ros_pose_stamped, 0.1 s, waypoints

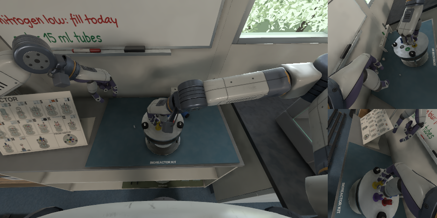R 411 23 1008, 4 0 -100, 49 87 2, 7, tips 15 34 124, 24 57 125, 6 56 126, -10 43 56, -22 42 51. L 473 216 1096, 0 0 -100, -65 76 0, 22, tips 15 -21 125, 15 -73 126, 6 -43 74, -10 -40 66, -21 -39 60. Base. Head 0 50. Camera 127 0 1435, 64 0 -77, 0 -100 0
right_pose: {position: {x: 0.4113, y: 0.0233, z: 1.0084}, orientation: {x: 0.253, y: 0.967, z: 0.005, w: 0.020}}
right_gripper: {position: 0.0074}
right_thumb: {thumb_x: 0.0151, thumb_y: 0.0339, thumb_z: 0.1243}
right_index: {index_x: 0.0241, index_y: 0.0566, index_z: 0.1254}
right_middle: {middle_x: 0.0063, middle_y: 0.0559, middle_z: 0.1257}
right_ring: {ring_x: -0.0103, ring_y: 0.0430, ring_z: 0.0556}
right_little: {little_x: -0.0221, little_y: 0.0416, little_z: 0.0506}
left_pose: {position: {x: 0.4730, y: 0.2155, z: 1.0957}, orientation: {x: -0.344, y: 0.939, z: -0.001, w: 0.001}}
left_gripper: {position: 0.0218}
left_thumb: {thumb_x: 0.0150, thumb_y: -0.0213, thumb_z: 0.1245}
left_index: {index_x: 0.0148, index_y: -0.0729, index_z: 0.1256}
left_middle: {middle_x: 0.0065, middle_y: -0.0433, middle_z: 0.0737}
left_ring: {ring_x: -0.0099, ring_y: -0.0400, ring_z: 0.0660}
left_little: {little_x: -0.0212, little_y: -0.0387, little_z: 0.0600}
base: {forward: 0.0000, left: 0.0000, turn_left: 0.000}
head: {pan: -0.001, tilt: 0.874}

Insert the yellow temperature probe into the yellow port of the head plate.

right_pose: {position: {x: 0.4115, y: 0.0234, z: 1.0001}, orientation: {x: 0.253, y: 0.967, z: 0.006, w: 0.022}}
right_gripper: {position: 0.0000}
right_thumb: {thumb_x: 0.0151, thumb_y: 0.0373, thumb_z: 0.1233}
right_index: {index_x: 0.0236, index_y: 0.0555, index_z: 0.1249}
right_middle: {middle_x: 0.0063, middle_y: 0.0543, middle_z: 0.1252}
right_ring: {ring_x: -0.0106, ring_y: 0.0424, ring_z: 0.0561}
right_little: {little_x: -0.0218, little_y: 0.0416, little_z: 0.0506}
left_pose: {position: {x: 0.4737, y: 0.2150, z: 1.0957}, orientation: {x: -0.344, y: 0.939, z: -0.001, w: 0.001}}
left_gripper: {position: 0.0224}
left_thumb: {thumb_x: 0.0149, thumb_y: -0.0212, thumb_z: 0.1245}
left_index: {index_x: 0.0148, index_y: -0.0731, index_z: 0.1256}
left_middle: {middle_x: 0.0064, middle_y: -0.0437, middle_z: 0.0736}
left_ring: {ring_x: -0.0099, ring_y: -0.0401, ring_z: 0.0662}
left_little: {little_x: -0.0209, little_y: -0.0386, little_z: 0.0599}
base: {forward: -0.0003, left: -0.0002, turn_left: 0.000}
head: {pan: -0.010, tilt: 0.872}
